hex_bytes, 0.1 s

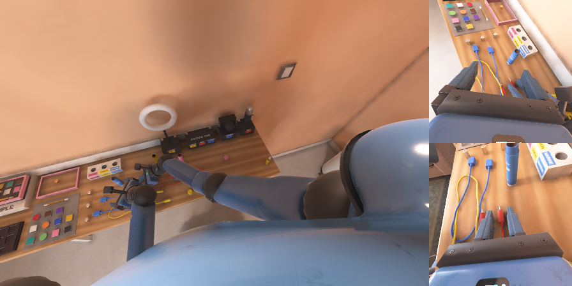R -383 831 275, -73 64 -24, -32 0 95, 30. L -398 706 196, -73 64 23, 27 -4 96, 94. Base. Camera 1656, 0 85 53, 100 0 0

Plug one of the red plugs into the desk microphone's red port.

7FB80980E800800800ADC800800800800800800000800800800
